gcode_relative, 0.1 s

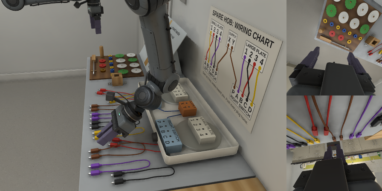R 50 -437 54, -72 16 -68, -21 -98 0, 17. L 214 239 215, 0 0 -100, 0 -100 0, 94. Base. Camera -61 -1012 589, 35 77 -54, 91 -40 1

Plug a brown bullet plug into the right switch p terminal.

T1 G91 G1 X0.1 Y0.1 Z-0.8
